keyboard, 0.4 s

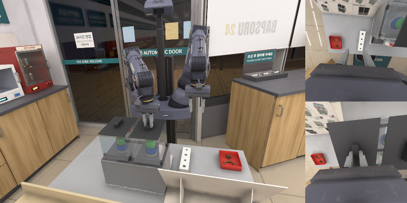R -47 402 713, 0 100 0, -97 0 26, 17. L 193 358 755, 0 100 0, -96 0 27, 44. Base. Camera 1460, -3 37 93, 100 7 0

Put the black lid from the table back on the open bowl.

R> z23
